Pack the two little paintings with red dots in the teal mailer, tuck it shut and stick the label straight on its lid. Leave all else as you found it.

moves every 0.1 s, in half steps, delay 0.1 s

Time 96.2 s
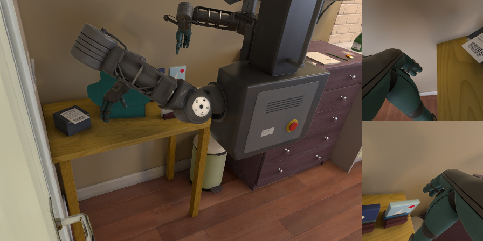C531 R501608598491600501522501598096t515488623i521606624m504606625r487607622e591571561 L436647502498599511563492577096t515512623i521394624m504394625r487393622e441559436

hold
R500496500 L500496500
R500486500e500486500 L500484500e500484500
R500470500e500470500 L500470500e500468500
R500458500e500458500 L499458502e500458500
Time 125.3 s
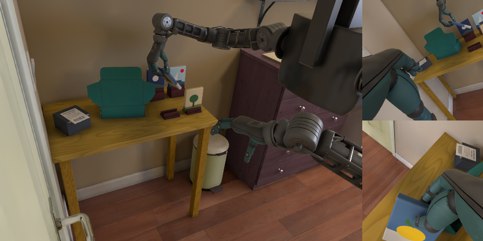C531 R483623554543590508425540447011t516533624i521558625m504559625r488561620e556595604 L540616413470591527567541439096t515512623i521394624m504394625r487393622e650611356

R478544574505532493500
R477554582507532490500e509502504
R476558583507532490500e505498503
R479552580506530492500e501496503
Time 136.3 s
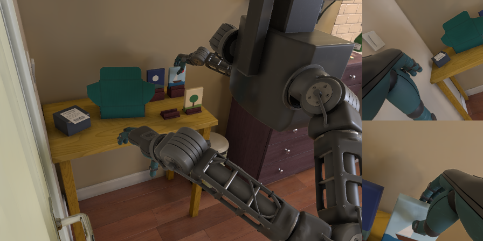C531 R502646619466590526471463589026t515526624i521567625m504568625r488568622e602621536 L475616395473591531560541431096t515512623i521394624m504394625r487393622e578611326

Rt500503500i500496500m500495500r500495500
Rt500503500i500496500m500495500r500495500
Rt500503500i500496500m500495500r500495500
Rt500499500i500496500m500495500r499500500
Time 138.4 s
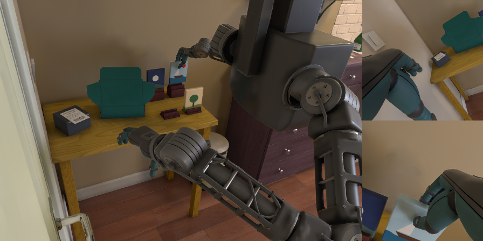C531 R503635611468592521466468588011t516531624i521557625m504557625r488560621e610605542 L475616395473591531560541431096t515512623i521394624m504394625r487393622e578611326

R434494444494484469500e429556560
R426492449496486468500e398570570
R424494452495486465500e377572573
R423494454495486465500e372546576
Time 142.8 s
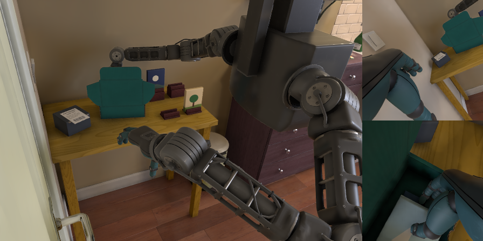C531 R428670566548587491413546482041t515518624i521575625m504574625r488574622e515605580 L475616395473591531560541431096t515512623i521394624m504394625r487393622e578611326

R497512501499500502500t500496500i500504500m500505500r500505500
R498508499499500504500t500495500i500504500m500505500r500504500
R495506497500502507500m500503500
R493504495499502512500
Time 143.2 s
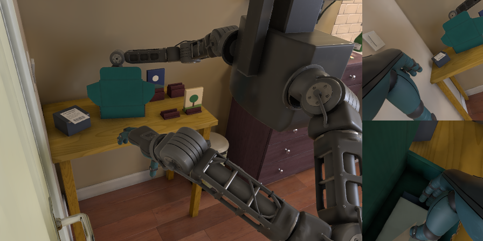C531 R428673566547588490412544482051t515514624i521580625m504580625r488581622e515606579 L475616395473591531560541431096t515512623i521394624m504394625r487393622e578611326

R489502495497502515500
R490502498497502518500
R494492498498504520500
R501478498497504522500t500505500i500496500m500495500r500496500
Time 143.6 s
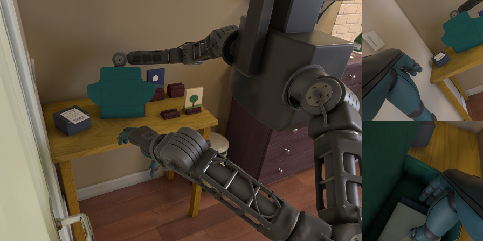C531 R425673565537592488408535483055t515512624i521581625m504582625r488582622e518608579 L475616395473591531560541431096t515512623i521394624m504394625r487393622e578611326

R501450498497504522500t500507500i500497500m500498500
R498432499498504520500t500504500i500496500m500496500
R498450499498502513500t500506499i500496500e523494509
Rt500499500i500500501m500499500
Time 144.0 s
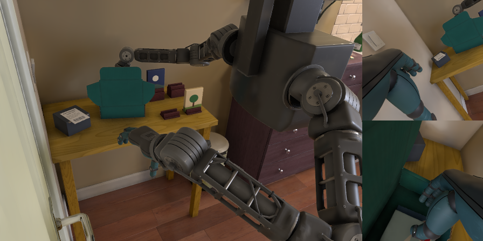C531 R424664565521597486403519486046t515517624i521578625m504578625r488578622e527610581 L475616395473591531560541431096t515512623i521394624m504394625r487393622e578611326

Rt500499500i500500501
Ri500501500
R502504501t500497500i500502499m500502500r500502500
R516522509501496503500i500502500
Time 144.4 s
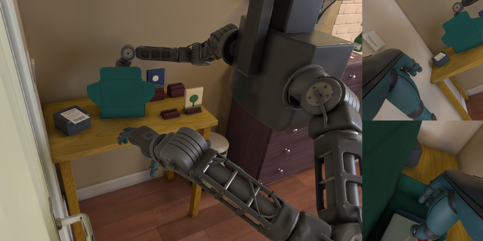C531 R425662565519597485402517486045t515517624i521577626m504577625r488578622e528609582 L475616395473591531560541431096t515512623i521394624m504394625r487393622e578611326

R530542513499494504500i500502500
R532548513499494504500
R522542510
R510534507499498502500
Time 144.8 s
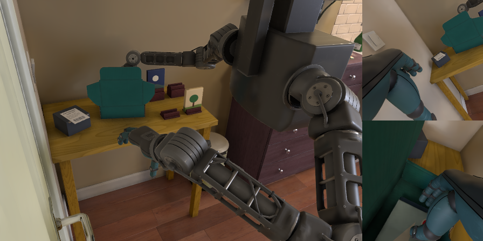C531 R430670567517598486403514482049t515515624i521579625m504579625r488580622e534613581 L476616395473591531560541431096t515512623i521394624m504394625r487393622e578611326

R502528501
R492516497
R485506494
R479502492
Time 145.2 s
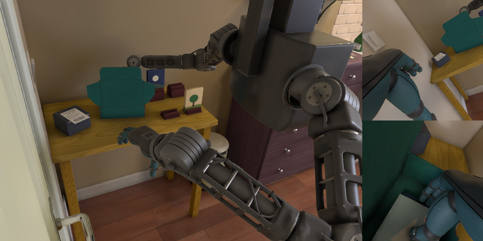C531 R429675567517597485403514481051t515513624i521579625m504579625r488580622e534615579 L475616395473591531560541431096t515512623i521394624m504394625r487393622e578611326

R479496492
R486462495
R497430498
R500446500
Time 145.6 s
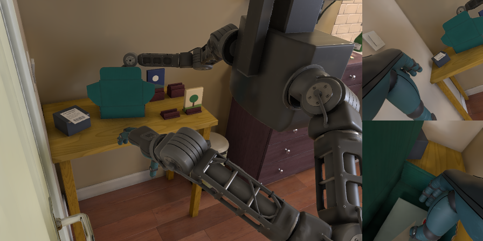C531 R426669566516598485403514481050t515514624i521579625m504579625r488580622e530614580 L475616395473591531560541431096t515512623i521394624m504394625r487393622e578611326

R500480500
hold
hold
R476478503499500502500t500506500i500495500m500495500r500495500
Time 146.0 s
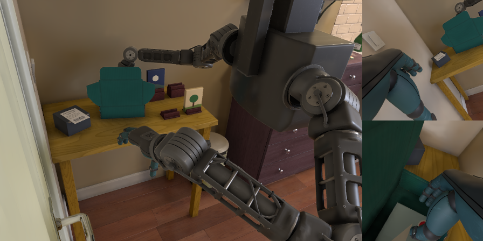C531 R426664566516598485403514481050t515514624i521579625m504579625r488580622e531612581 L475616395473591531560541431096t515512623i521394624m504394625r487393622e578611326

R452460503498500503500
R437460503497500505500i500495500m500495500r500495500
R438480505495502507500t500504500i500495500m500495500r500495500
R438506505495502507500t500503500i500495500m500496500r500495500
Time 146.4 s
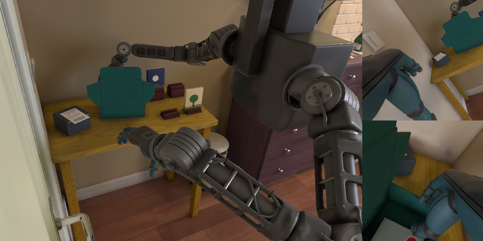C531 R416658567514598483402511481039t515520624i521574625m504574625r488574622e523609581 L475616395473591531560541431096t515512623i521394624m504394625r487393622e578611326

R439528507497502505500t500503500i500495500m500495500r500495500
R461536504t500503500i500496500m500496500r500496500
R487540501501500503500t500504500
R502544501t500501500i500499500m500499500
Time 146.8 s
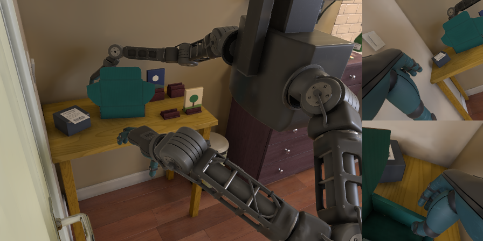C531 R405663567511598481402508482030t515523624i521568625m504568625r488569622e513609577 L475616395473591531560541431096t515512623i521394624m504394625r487393622e578611326

R502540501t500506499i500496499m500498499
R500524500t500502500i500498500m500499500
R498508499t500506499i500496499m500498499
Rt500499501i500502501m500501501
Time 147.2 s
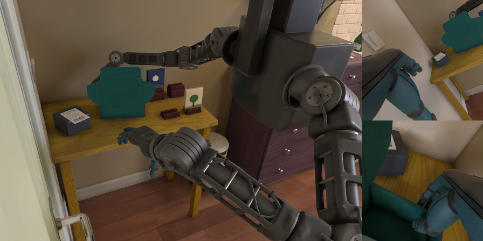C531 R405670567510598481402507482023t515527624i521565625m504566625r488568622e513612575 L475616395473591531560541431096t515512623i521394624m504394625r487393622e578611326

R500500500t500503500i500496500m500496500r500495500
hold
Rt500504500i500495500m500495500r500495500
Rt499503500i500496500m500495500r500495500
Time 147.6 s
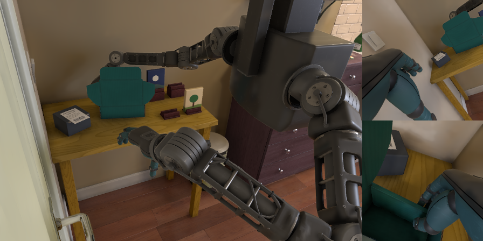C531 R405670567510598481402507482017t516530624i521562625m504563625r488564622e512612575 L475616395473591531560541431096t515512623i521394624m504394625r487393622e578611326

Rt499503500i500496500m500495500r500495500
Rt500503500i500499500m500495500r500495500
Rt500504500m500501500r500495500
Rt500504500i500501500m500502500r500495500
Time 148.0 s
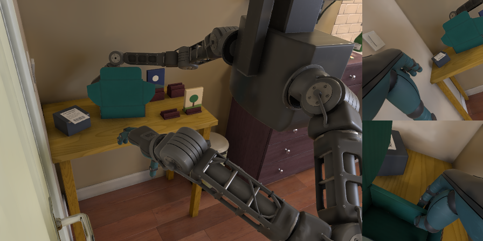C531 R405670567510598481402507482010t515534624i521559625m504558626r488558622e512612575 L475616395473591531560541431096t515512623i521394624m504394625r487393622e578611326

Rt500504500r500500499
Rt500503499i500497499m500497499r500498499
Rt501509497i500494498m500495499r500497499
Rt502514494i500491497m500494498r500497499
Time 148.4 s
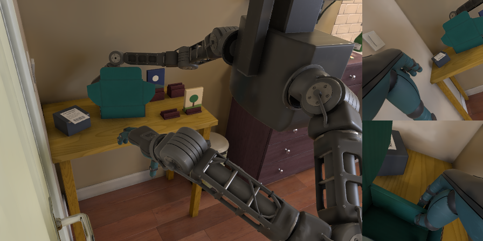C531 R405670567510598481402507482008t515536624i521559625m504559625r488558622e512612575 L475616395473591531560541431096t515512623i521394624m504394625r487393622e578611326

Rt502515494r500496499
Rt502515494i499492497m500495498
hold
Rr501496498
hold
R500500500500502500500
R500498500500506500500
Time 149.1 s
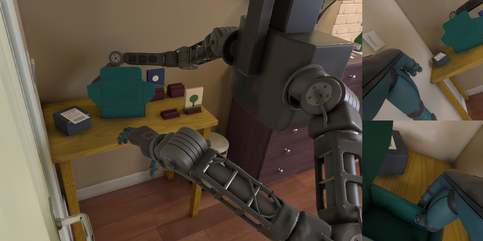C531 R405670567510598481402507482005t515537623i521557625m504557625r488557622e513612575 L475616395473591531560541431096t515512623i521394624m504394625r487393622e578611326

R502496494500508500500
R510498468500496500500
R519500440498480499500e511498505
R527500426498472499500e509500504
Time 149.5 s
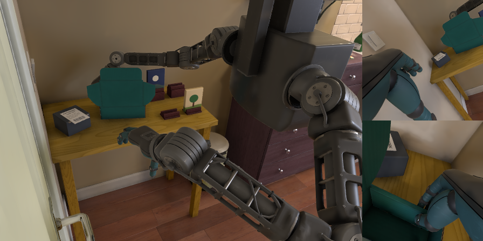C531 R406670565510598481402507483005t515537623i521557624m504557625r488557622e514612575 L475616395473591531560541431096t515512623i521394624m504394625r487393622e578611326

R528500425500470500500
R531502424500470500500t501515495i500493498r500498499
R532502425498472499500
R532500425499472497500
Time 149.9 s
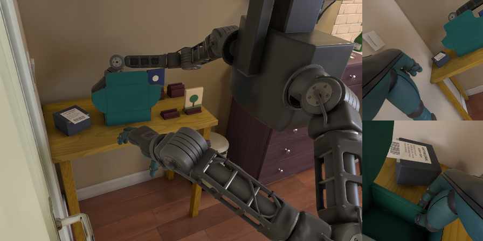C531 R412670549513598484408506462005t515537623i521557625m504557625r488556621e516613576 L475616395473591531560541431096t515512623i521394624m504394625r487393622e578611326

R534500426501470498500
R536500427500470500500
R537500429498470499500
R537502429498470499500
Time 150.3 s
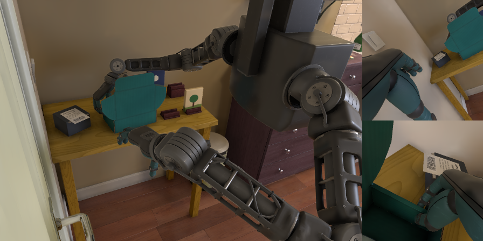C531 R419670533517598487418507442005t515537624i521557625m504557625r487557621e517614575 L475616395473591531560541431096t515512623i521394624m504394625r487393622e578611326

R540500428498472499500
R542500429498472499500
R540502435500472500500t501511496i500494498m500497498r500498499
R526502459500482500500t500504499i500498500m500499500r500499500
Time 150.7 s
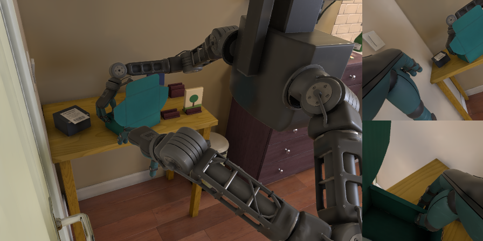C531 R428670517520598491433506426005t515537624i521557625m504557625r487557621e516616574 L475616395473591531560541431096t515512623i521394624m504394625r487393622e578611326

Rt500499500i500501500m500501500r500501500
Rt500497500i500504500m500503500r500503500
Rt501496500i500506500m500505500r500505500
Rt501493500i500508500m500508500r500508500
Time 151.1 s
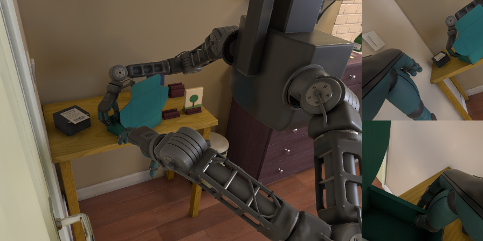C531 R431670512520598493440506421009t514534624i521558625m504559625r487559622e516617573 L475616395473591531560541431096t515512623i521394624m504394625r487393622e578611326

Rm500506500
Rt500497500
R500494500t500495500i500505500m500505500r500505500
R500466500
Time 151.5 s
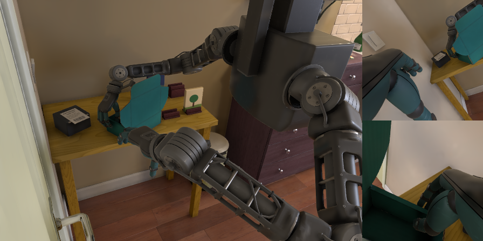C531 R431670512520598492439506421023t515528624i521566625m504566625r487566622e516617573 L475616395473591531560541431096t515512623i521394624m504394625r487393622e578611326

R500442500
R497454501
hold
R501498498
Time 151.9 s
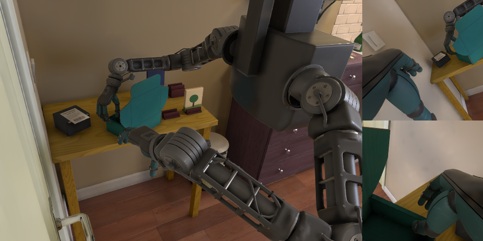C531 R431661512520598493439506421031t515524624i521570625m504570625r487570622e515614575 L475616395473591531560541431096t515512623i521394624m504394625r487393622e578611326

hold
R501492498500502500500 L501500496499498502500t500495501i500505501m500506500r500506500
R505460489502512501500 L505496475498486506500t500489501i500512501m500512500r500512500
R510426478505520503500 L511492452499474512500t500487501i500514501m500512500r500512500
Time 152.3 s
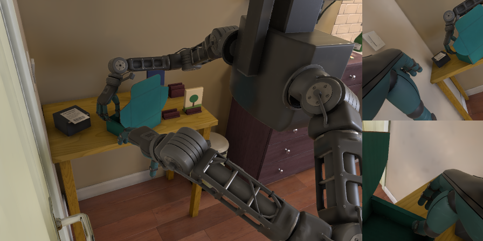C531 R431661512520598492439506421031t515524624i521570625m504570625r487570622e515613575 L475616394472591530560541432096t515511623i521396625m504395625r487395622e578611326

R514410473506524502500 L515490440499468516500t500487500i500512500m500512500r500512500
R512406472505526503500 L515490440497466518500t500488500i500511500m500512500r500512500
R511404474505528503500 L514488441496466517500t500488500i500511500m500512500r500512500
R514406473505528503500 L514490441497466515500t500487500i500511500m500512500r500512500
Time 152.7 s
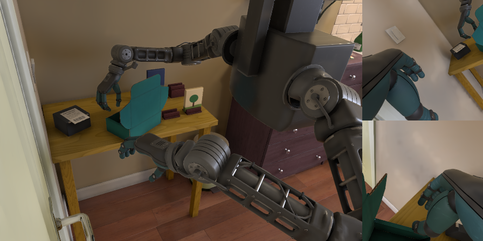C531 R433642507517598493426508433031t515524624i521570625m504570625r487570622e515607579 L477613382457588521569547446067t515494624i521413626m504411625r488411622e594604322

R511406474505526503500 L514490441497466515500t500489500i500512500m500512500r500512500
R511406474505526503500 L513490443499468516500t500490500i500507500m500511500r500511500e557476506
R513406475505526503500 L512488445497468518500t500497500i500506500m500505500r500505500e551516521
R513406475505526503500 L512492448497470515500t500498500i500504500m500504500r500503500e545550534
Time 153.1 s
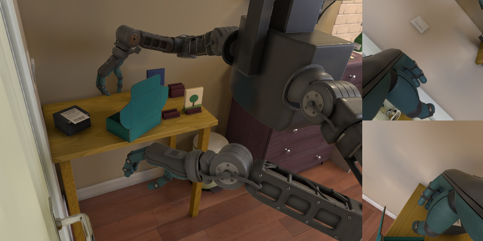C531 R436622501513599494414508450031t515524624i521570625m504570625r487570622e509599580 L480611369443582508575555463039t515481624i521427626m504426625r488426622e607594321

R510412478503526502500 L507496466497480508500t500501500i500502500m500501500e526544525
R508418481503524502500e453478477 Lt500494499i500504499m500503499
R506442485502516501500 L499498497499498502500t500499500i500501500m500501500
R502474490 L501500498t500494499i500503499m500502499
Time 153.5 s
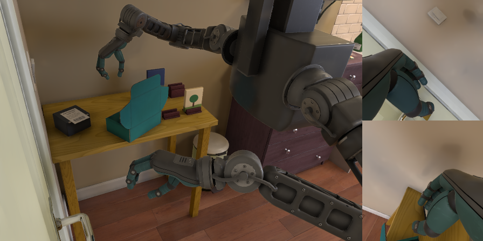C531 R438602496509599495406507467031t515524624i521570625m504570625r487570622e500589579 L481609362437578498575560473033t515478624i521430625m504430625r488429622e613601325

R501496498500502500500 Lt500500501i500499500m500499500
hold
R500500500
Lt500501500 B499500497
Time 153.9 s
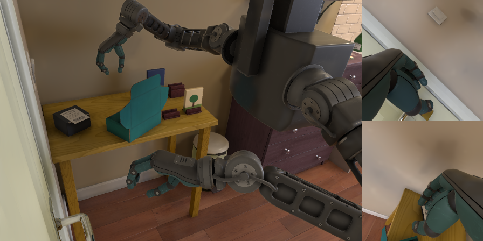C531 R439599495509599495405507470031t515524624i521570625m504570625r487570622e497590577 L481609362437577497575560473030t515476625i521431625m504430625r488429622e614602326

B499500490
Li500499500 B499500481
B499500471
B499499461
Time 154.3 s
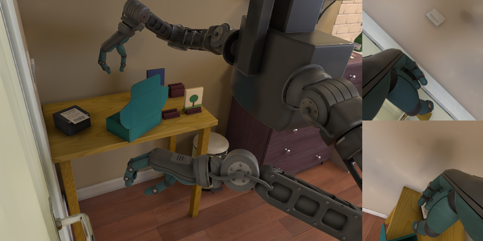C531 R440599499509599495404507473031t515524624i521570625m504570625r487570622e501590579 L479609365437577499574560471031t515477625i521431625m504430625r488429622e610602325

B498499453
B497500445
B497500438
B497499432
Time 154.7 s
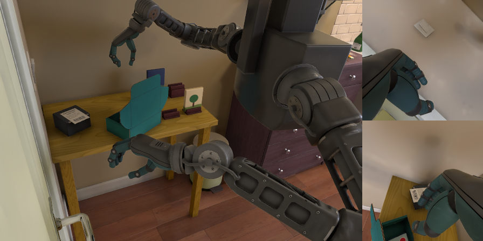C531 R448599518508599493401507486031t515524624i521570625m504570625r487570622e520590588 L467609379437577508570560461032t515477625i521430625m504430625r488429622e592602322

B497499427
B497499424
B497498421
B497498420
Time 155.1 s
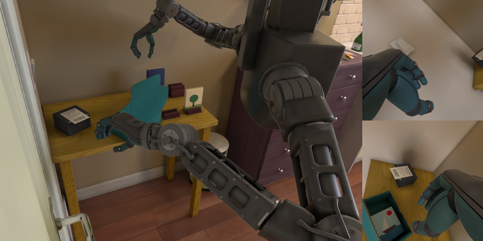C531 R465599544506599492401507508031t515524624i521570625m504570625r487570622e550590598 L454609405440577521560560447032t515477625i521430625m504430625r488429622e564602322

B496498419
B497498420
B497498422
B497498426
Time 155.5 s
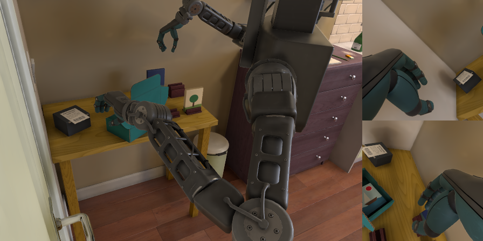C531 R490599570504599490405507532031t515524624i521570625m504570625r487570622e586590601 L446609437447578535545560434032t515477625i521430625m504430625r488429622e532602330

B498498431
B499498437
B499498443
B498498451
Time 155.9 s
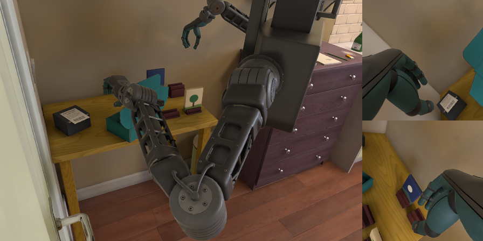C531 R517599586502599490414507551031t515524624i521570625m504570625r487570622e617590597 L446609466456578545530560426032t515477625i521430625m504430625r488429622e507602343

B498498459
B499499468
B500500477
B500500487
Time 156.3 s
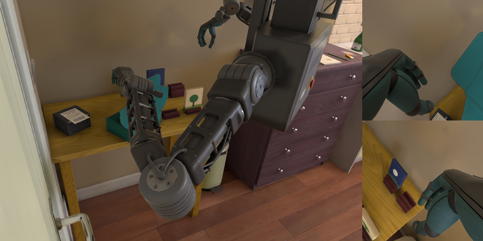C531 R535599594501599490421507562031t515524624i521570625m504570625r487570622e635590591 L449609483462577551520560423032t515477625i521430625m504430625r488429622e494602354

hold
hold
hold
hold
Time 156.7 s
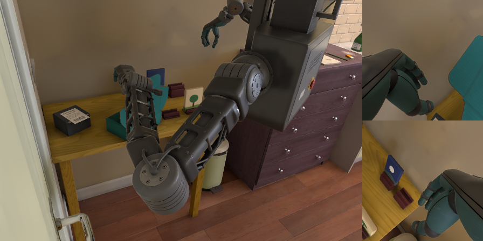C531 R538599595501599490423507563031t515524624i521570625m504570625r487570622e638590590 L449609486463577552518560422032t515477625i521430625m504430625r488429622e491602356

hold
R474516475504492505500 L498516506492496490500
R447532446506486509500 L495532511485490483500
R434536434508482510500 L489536512483488479500
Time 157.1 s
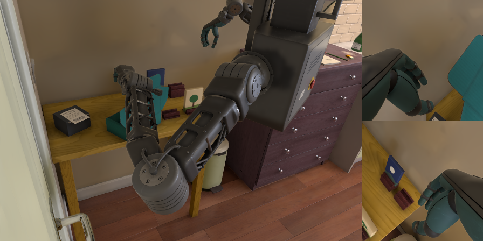C531 R535600593500600491421505562031t515524624i521570625m504570625r487570622e637591590 L449611487465580549521558421032t515477625i521430625m504430625r488429622e490602357

R435536436509482511500 L491538513483488476500
R437536437508482513500 L494540513482488477500
R438538438506482512500 L494540513483488479500
R437538437508482510500 L494538513483488479500
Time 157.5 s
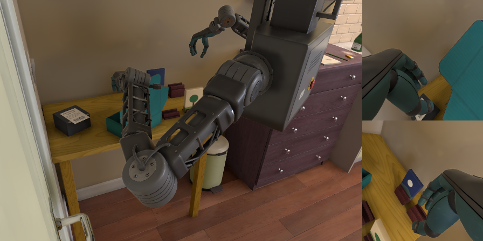C531 R521608579492600497414495551031t515524624i521570625m504570625r487570622e626601590 L447620489475590535537543417032t515477625i521430625m504430625r488429622e484607364

R437536437509484511500 L494536513483490479500
R437536437508484513500 L495522507489494488500
R438538438506482512500 L499508502
R438538438506482512500
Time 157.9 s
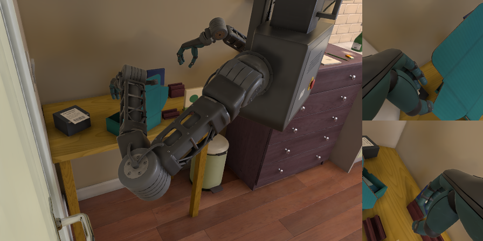C531 R507616565485599502409485539031t515524624i521570625m504570625r487570622e614611587 L447627491486596524548528417032t515477625i521430625m504430625r488429622e481612373

R437538437508482510500
R437538437509482511500
R441534442506484512500
R465522463504490508500
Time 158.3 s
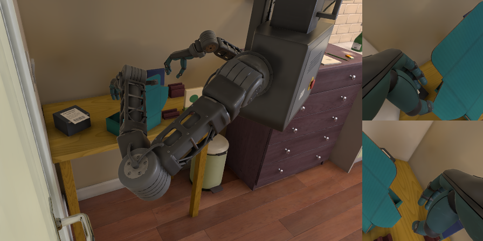C531 R492624552476597505406476525031t515524624i521570625m504570625r487570622e603620581 L447627491486596524548528417032t515477625i521430625m504430625r488429622e481612373

hold
hold
hold
R497528501t500504500i500496500m500496500r500496500 L500528500t500495499i500504500m500504500r500505500
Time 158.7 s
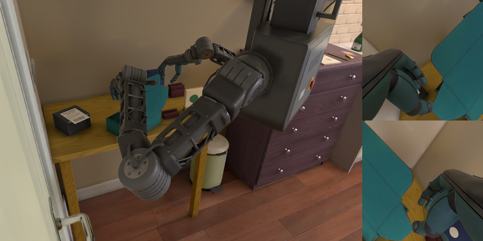C531 R488627547473596506406472520031t515524624i521570625m504570625r487570622e600622579 L447627491486596524548528417032t515477625i521430625m504430625r488429622e481612373

R496556502t500503500i500499500m500499500 L501558503
R499566502t500503500i500497500m500496500 L503568502t500498499i500499500m500499500
R500558500t500503500m500499500 L503560499t500495499i500501500m500499500r500501500
R500536500t500501500m500498500 L500536500500498500500t500500501m500501500
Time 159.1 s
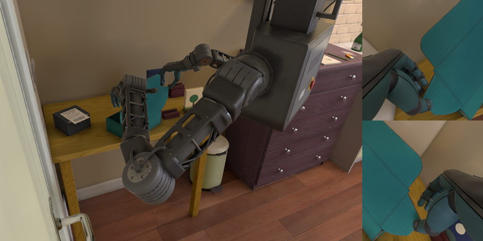C531 R487636547473596506406472520026t515527624i521568625m504568625r487567622e603625577 L447637491486596524548528417025t515473624i521433625m504433625r488434622e484615372

Rt500503500i500499500 Lt500498500i500503500m500502500
Rt500499500i500501500m500501500 Lt500494499i500505499m500503500
Rt500503500i500498500m500499500r500495500 Lt500499500i500501500m500499500r500504500
Rt500503500i500496500m500496500 Lt500496499i500502500m500501500
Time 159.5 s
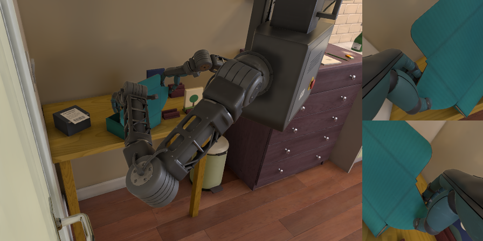C531 R487641548473596506406472520022t515529624i521566625m504566625r487566622e605626576 L447641491486596524549528417021t515470624i521435625m504433625r488434622e486617372

Rr500495500 Lt500499501i500503501m500504501r500505500
Rt500503500i500496500m500495500r500495500 Lr500505500
Rt500503500i500496500m500495500r500495500 Lt500499501i500504500m500505500r500505500
Rt500503500i500496500m500495500r500495500 Lt500497501i500506500m500506500r500505500
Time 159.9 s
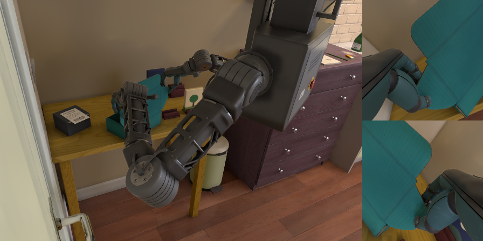C531 R487641547473596506406472520015t515532624i521562625m504562625r487560622e605626576 L447641491486596524549528417015t515467624i521438626m504437626r488439622e485617372

Rt500503500i500496500m500495500r500494500 Lt500496500i500506500m500506500r500505500
Rt500503500i500496500m500495500r500494500 Lt500495500i500506500m500506500r500505500
Rt500504500i500496500m500495500 Lt500494499i500501499m500506499r500505500
Ri500495500m500495500 Lt500499499m500506499
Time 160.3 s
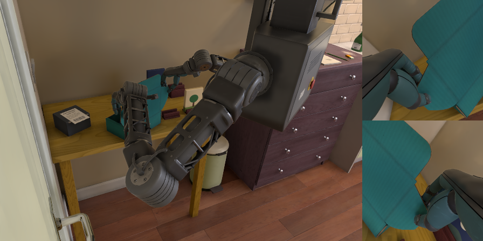C531 R487641547473596506406472520006t515536624i521557625m504556625r487553622e605626576 L447641491486596524549528417005t515464625i521443626m504443626r488446622e485617372

Rt500502499i500499499m500500499 Lt500496498i500505498m500501499r500504500
Rt500506498i499496498m500500499 Lt500492497i499509498m500500499
Rt501511496i499494497m500499499 Lt501487496i499511497m500500499
Rt501511496
